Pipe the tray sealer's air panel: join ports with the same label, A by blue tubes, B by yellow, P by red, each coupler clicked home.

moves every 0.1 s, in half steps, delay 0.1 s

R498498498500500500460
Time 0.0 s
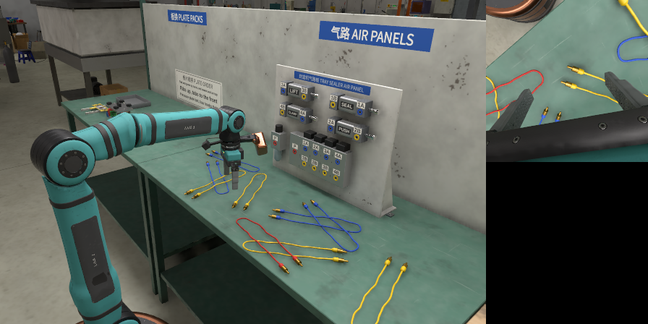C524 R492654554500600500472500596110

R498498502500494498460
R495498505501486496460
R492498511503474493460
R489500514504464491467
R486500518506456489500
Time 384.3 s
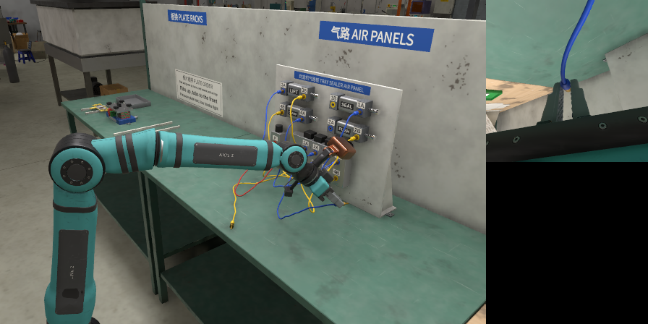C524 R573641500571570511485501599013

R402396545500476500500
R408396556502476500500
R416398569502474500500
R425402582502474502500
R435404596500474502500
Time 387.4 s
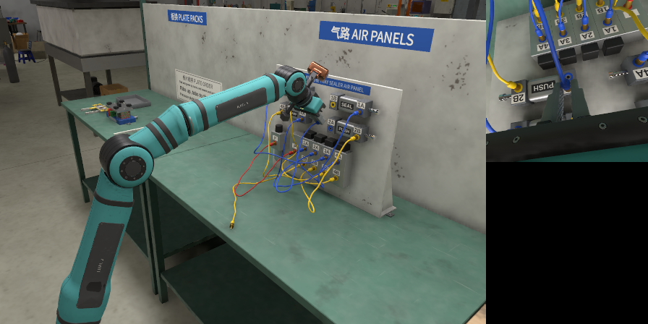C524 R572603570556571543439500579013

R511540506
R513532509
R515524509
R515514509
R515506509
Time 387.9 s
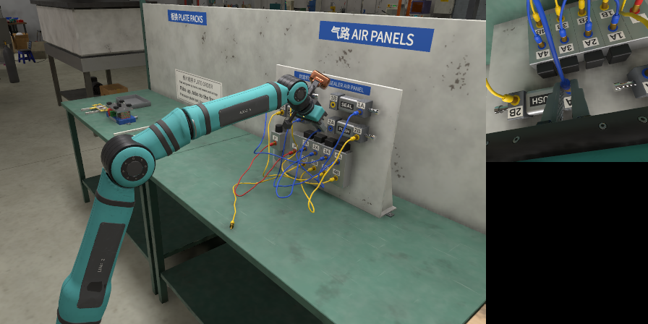C524 R575611571556571543439500579013

R513498509
R513496509
R513496509
R513498509
R511498508
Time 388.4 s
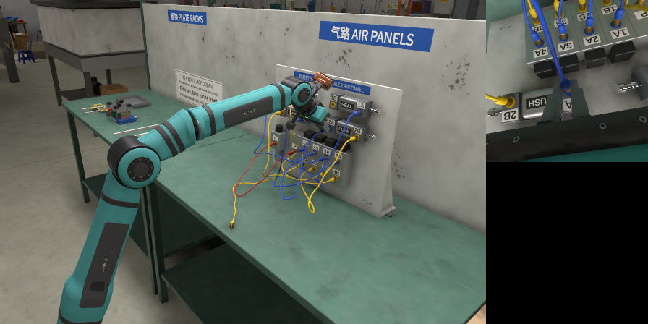C524 R578611574556571543439500579013

R509496506
R506496503
hold
hold
hold
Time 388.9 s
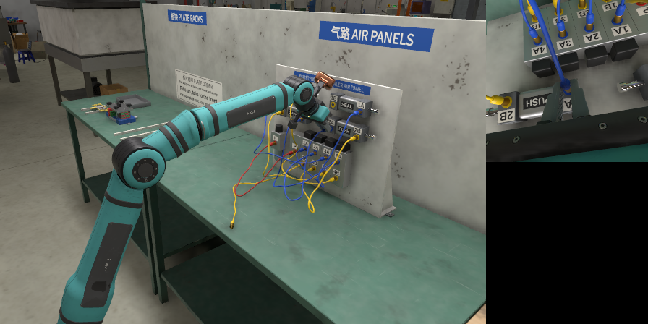C524 R579611575556571543439500579013

hold
R507498503
R511498506
R516500511
R520502514
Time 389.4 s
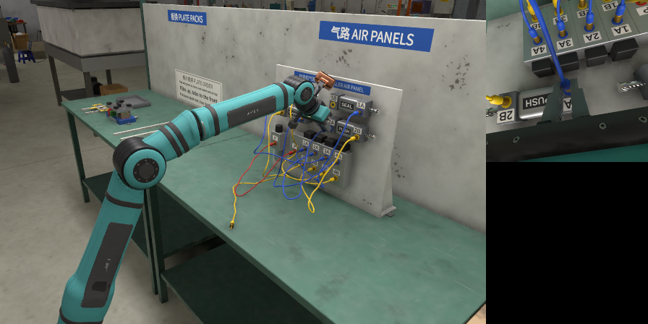C524 R580611575555572543439500579013

R520502514
R520504514
R520504514
hold
hold
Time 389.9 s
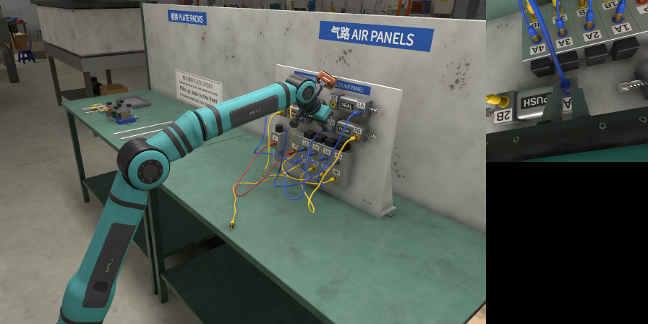C524 R580611576554573542439500579013

hold
hold
hold
hold
R511504506
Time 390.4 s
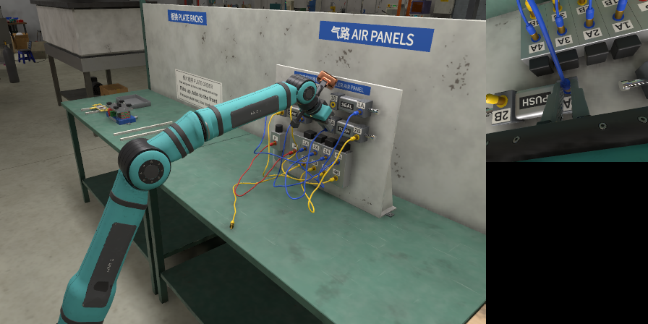C524 R581611576555572543439500579013

R504500501
R497496495
R495496495
hold
R495494495
hold
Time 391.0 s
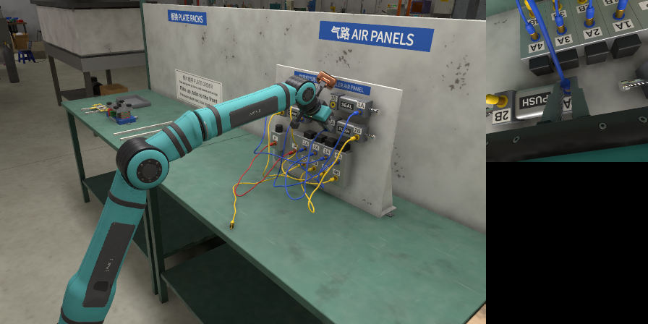C524 R581611576556571543439500579013

hold
R495494495500500500515
hold
hold
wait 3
R493492493
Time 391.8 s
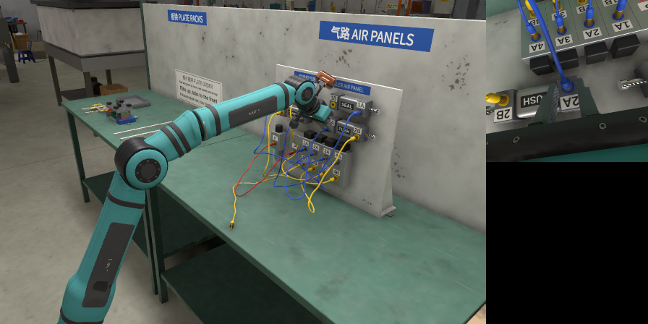C524 R580611576556571543439500579028

R484480487
R466460473
R449440460
R434428451500506500500
R425424445500514500500
